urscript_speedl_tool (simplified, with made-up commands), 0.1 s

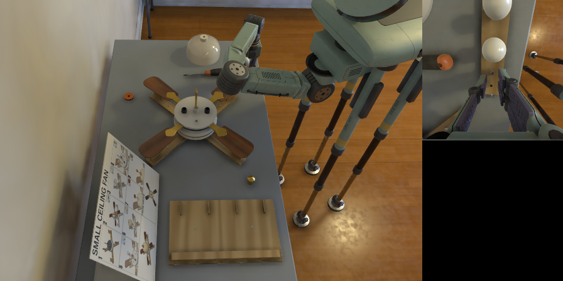R 228 1207 1348, 0 100 0, 99 0 11, 22. Base. Camera 2042, 4 79 61, 100 -5 0

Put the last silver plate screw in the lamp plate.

speedl(in_tool([0.001, -0.005, 0.049, 0.00, 0.00, 0.00]), a=5)
rq_move(209)
set_base([0.000, 0.000, 0.00])
